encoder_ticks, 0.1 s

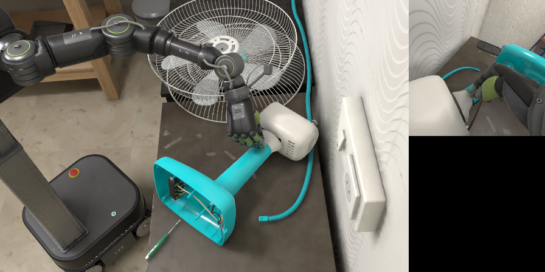R joints 86 16 -81 53 50 -56 97, 391 -658 105, 21 -32 -92, -81 -58 2, 3, tips 14 37 114, 19 63 112, 6 50 66, -12 47 59, -26 45 54. Torso joints 709. Camera -128 -1172 1102, 34 51 -79, 72 -69 -13
3028,2235,1124,2649,2616,1410,3153,3,14,37,114,19,63,112,6,50,66,-12,47,59,-26,45,54,709

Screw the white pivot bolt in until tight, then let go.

2977,2294,1079,2483,2578,1273,3429,0,17,42,113,19,64,112,6,50,68,-12,47,60,-25,45,55,707
